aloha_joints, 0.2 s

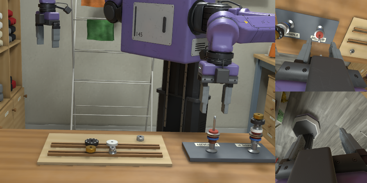R joints 170 -16 -25 131 41 -57 -25, 361 -340 219, 0 0 -100, 0 -100 0, 94. L joints 90 100 88 122 -56 -107 103, 368 438 139, 0 0 -100, 73 -68 0, 48. Torso joints 760. Base. Camera 1221 926 420, -72 -65 -25, -68 73 5
[1.573, 1.751, 1.543, 2.135, -0.985, -1.876, 1.806, 0.51, 2.959, -0.287, -0.429, 2.289, 0.718, -0.996, -0.438, 1.00, 0.760, 0.000, 0.000, 0.000]

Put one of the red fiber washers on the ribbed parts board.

[1.537, 1.751, 1.452, 2.123, -1.115, -1.731, 1.731, 0.51, 2.958, -0.287, -0.429, 2.289, 0.718, -0.995, -0.438, 1.00, 0.760, 0.000, 0.000, 0.000]
